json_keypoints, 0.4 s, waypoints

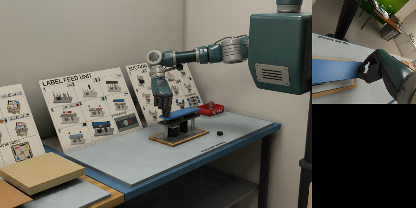R 545 -3 133, 0 1 -100, -87 49 0, 11, tips 16 27 124, 16 62 125, 6 44 73, -10 40 65, -21 39 58. Base. Camera -529 1175 597, 67 -70 -26, -72 -69 0
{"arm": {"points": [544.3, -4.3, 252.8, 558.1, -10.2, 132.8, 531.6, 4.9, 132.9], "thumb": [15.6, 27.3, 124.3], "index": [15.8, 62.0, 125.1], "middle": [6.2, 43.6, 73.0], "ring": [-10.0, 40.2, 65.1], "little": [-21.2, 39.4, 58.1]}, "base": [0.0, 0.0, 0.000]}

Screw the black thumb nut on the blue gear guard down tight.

{"arm": {"points": [544.5, -5.8, 253.2, 549.5, -14.0, 133.2, 541.7, 4.4, 133.3], "thumb": [16.6, 43.4, 120.0], "index": [17.7, 47.5, 120.5], "middle": [6.3, 43.6, 68.9], "ring": [-10.0, 40.2, 61.0], "little": [-21.0, 39.5, 54.6]}}
